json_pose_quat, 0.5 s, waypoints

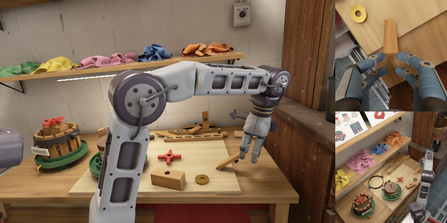R 541 -409 97, 9 16 -98, 88 -47 0, 26, tips 18 -21 146, 18 21 146, -18 17 145, -18 -18 145. Base. Camera -54 -240 458, 94 14 -31, 11 -99 -11
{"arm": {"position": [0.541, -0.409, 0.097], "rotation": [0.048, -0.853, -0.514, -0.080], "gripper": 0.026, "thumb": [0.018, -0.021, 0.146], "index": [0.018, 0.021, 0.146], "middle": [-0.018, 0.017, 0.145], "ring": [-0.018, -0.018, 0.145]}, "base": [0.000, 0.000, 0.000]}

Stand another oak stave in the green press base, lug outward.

{"arm": {"position": [0.572, -0.351, 0.129], "rotation": [0.052, -0.853, -0.512, -0.085], "gripper": 0.011, "thumb": [0.018, -0.020, 0.145], "index": [0.018, 0.017, 0.146], "middle": [-0.018, 0.018, 0.146], "ring": [-0.018, -0.018, 0.146]}}
